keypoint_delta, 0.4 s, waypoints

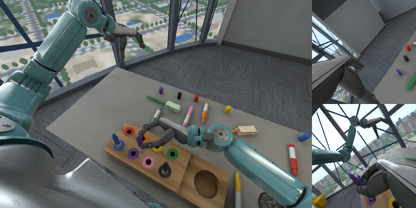R -40 399 179, -87 19 -46, -47 -1 88, 12, tips 15 33 124, 21 59 125, 4 60 125. L -98 317 534, 10 99 10, -67 14 -73, 96, tips 15 12 123, 21 -106 124, 4 -106 125. Base. Head 32 51. Camera 537, 0 77 63, 100 0 0

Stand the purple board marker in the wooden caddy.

R469513503492494512504494492t501509497i499493498m500497499 L501500501498499498497502499
